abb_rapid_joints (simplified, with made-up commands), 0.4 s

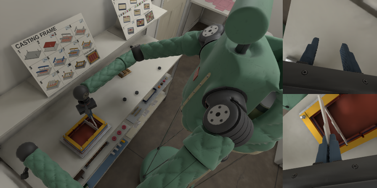R joints 49 25 -71 94 66 -92 -71, 690 12 952, -21 9 -97, 71 70 -9, 2. L joints 40 38 -45 80 52 -91 -74, 844 362 935, -1 0 -100, 98 -19 -1, 46. Torso joints 941. Base. Camera 389 625 2027, 1 -63 -78, -98 -15 12
T_ROB_R: MoveAbsJ [49.1,24.6,-70.7,93.7,66.0,-92.4,-71.5], v10, fine, tool0;
T_ROB_R: g_MoveTo 2.2;
T_ROB_L: MoveAbsJ [39.9,38.0,-45.0,80.1,51.8,-90.6,-74.4], v10, fine, tool0;
T_ROB_L: g_MoveTo 45.7;
Set_torso [941.4];
Set_base [0.0,0.0,0.0];

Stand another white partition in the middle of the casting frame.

T_ROB_R: MoveAbsJ [51.2,18.2,-73.4,84.4,67.5,-89.1,-93.6], v200, fine, tool0;
T_ROB_R: g_MoveTo 0.2;
T_ROB_L: MoveAbsJ [39.9,38.1,-45.1,80.4,51.7,-90.7,-74.2], v10, fine, tool0;
